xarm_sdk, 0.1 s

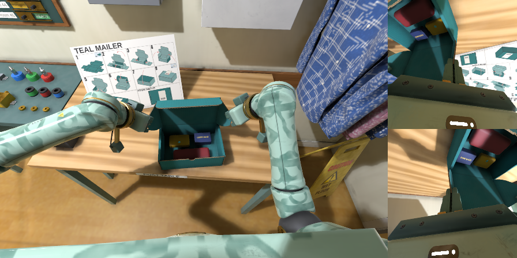R 493 -143 992, 51 30 -81, -54 84 -3, 2. L 485 130 992, 53 -29 -80, 52 85 4, 2. Base. Camera 110 -3 1455, 58 -3 -82, -5 -100 0
right.set_servo_cartesian([493.4, -142.9, 991.5, -177.7, 36.3, -145.8])
right.set_gripper_position(15)
left.set_servo_cartesian([485.3, 129.6, 992.0, 177.3, 37.0, 147.2])
left.set_gripper_position(15)
base.move(0.0, 0.0, 0.0)

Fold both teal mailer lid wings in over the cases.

right.set_servo_cartesian([484.4, -126.8, 988.8, -178.5, 38.3, -162.8])
right.set_gripper_position(2)
left.set_servo_cartesian([476.9, 113.3, 988.3, 177.8, 38.8, 164.0])
left.set_gripper_position(3)
base.move(0.1, 0.1, 0.0)
